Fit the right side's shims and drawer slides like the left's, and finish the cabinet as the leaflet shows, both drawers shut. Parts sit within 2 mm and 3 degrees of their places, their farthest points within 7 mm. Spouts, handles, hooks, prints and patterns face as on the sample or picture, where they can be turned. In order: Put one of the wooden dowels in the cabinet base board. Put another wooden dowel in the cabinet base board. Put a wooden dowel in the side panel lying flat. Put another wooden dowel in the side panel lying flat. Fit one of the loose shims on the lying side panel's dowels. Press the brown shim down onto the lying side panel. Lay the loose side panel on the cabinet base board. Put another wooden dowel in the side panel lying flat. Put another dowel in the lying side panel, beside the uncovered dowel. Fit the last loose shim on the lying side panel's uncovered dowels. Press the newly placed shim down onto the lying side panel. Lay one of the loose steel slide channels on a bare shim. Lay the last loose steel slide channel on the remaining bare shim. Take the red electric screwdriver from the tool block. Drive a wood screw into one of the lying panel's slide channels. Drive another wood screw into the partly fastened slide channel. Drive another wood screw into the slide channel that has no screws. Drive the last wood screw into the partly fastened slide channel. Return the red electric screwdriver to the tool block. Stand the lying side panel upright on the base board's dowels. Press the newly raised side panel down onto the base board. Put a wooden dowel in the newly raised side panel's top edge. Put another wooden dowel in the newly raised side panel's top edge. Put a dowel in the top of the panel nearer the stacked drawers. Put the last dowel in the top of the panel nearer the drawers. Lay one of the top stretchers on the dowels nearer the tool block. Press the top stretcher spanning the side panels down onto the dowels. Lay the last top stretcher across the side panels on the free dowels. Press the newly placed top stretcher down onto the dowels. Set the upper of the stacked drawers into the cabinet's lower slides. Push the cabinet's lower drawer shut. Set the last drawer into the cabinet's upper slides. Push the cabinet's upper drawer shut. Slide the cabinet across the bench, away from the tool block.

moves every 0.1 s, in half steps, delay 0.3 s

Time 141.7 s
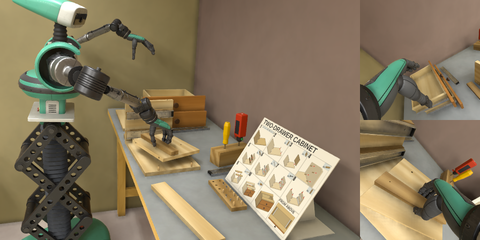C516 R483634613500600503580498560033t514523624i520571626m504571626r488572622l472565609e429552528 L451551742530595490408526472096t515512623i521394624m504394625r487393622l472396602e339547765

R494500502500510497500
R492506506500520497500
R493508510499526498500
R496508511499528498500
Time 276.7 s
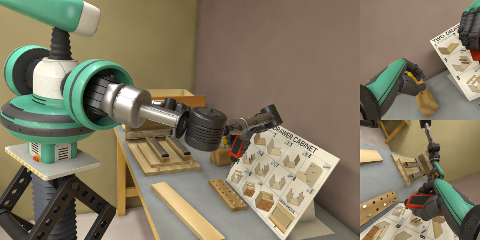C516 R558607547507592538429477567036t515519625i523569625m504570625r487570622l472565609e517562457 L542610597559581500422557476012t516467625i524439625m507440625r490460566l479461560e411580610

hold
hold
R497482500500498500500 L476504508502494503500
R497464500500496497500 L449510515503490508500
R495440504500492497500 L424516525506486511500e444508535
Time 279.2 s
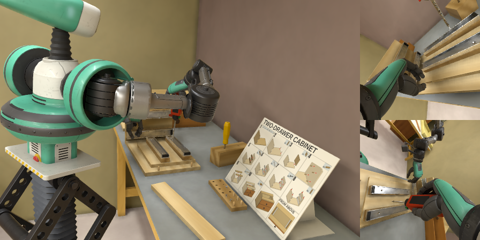C516 R494588614505592538402497520036t516519624i520570625m503570625r487569621l472565609e515558513 L446633632500595531430522432012t516467625i524439625m507440625r490460566l479461560e348574624

R425500576502484493500
R438506561504486495500
R455514543502490496500 L502500499
R478524521t501545482i500475491l500499500
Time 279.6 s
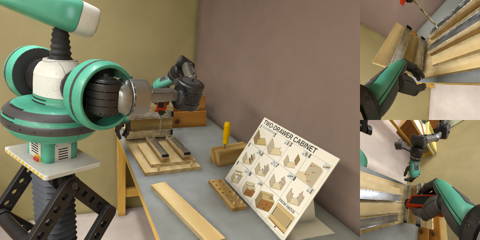C516 R480588629505592539401501510036t516519624i520570625m503570625r487569621l472565609e502555532 L437635635493595531434518428012t516467625i524439625m507440625r490460566l479461560e343571623

R495530506
R502522499
Rl500501500
hold
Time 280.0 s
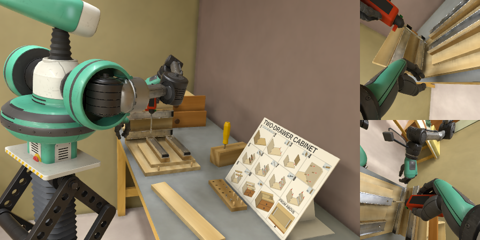C516 R472592638505591540400504504036t516519624i521570625m503570625r487569621l472564609e494557539 L437635635493595531434518428012t516467625i524439625m507440625r490460566l479461560e343572623

hold
R502502499
R502510499
R502514499499500498500
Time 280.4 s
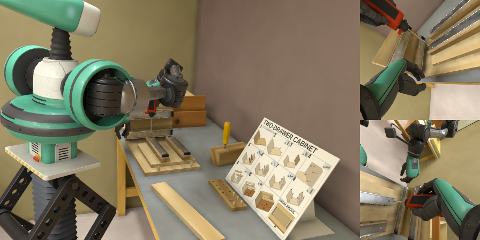C516 R472595638505591540400504504036t516519624i521570625m503570625r487569621l471565609e494557539 L437635635493595531434518428012t516467625i524439625m507440625r490460566l479461560e343572623

R502512499
R502504499499500498500
hold
hold
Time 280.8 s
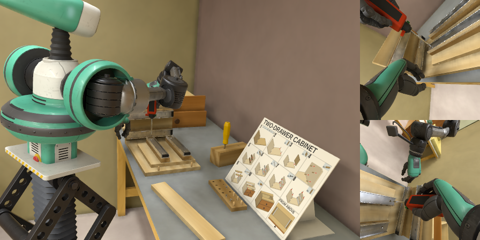C516 R473598638506592540400504504036t516519624i521570625m504570625r487569621l471565609e494558539 L437635635493595531433518428012t516467625i524439625m507440625r490460566l479461560e343572623

R499498498
L499496498
Rt500545482r501494498l501499500 L499476498
L500450500
L500424500
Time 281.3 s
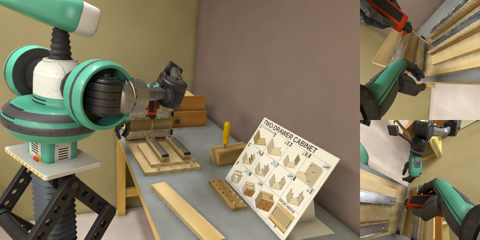C516 R473598638506592539400505504036t515519624i521570625m503570625r487569621l471565609e494558539 L437634635493595531433518428012t516467625i524439625m507440625r490460566l479461560e343572623

L500408500
L498396501
L498394501
L500394507500504500500
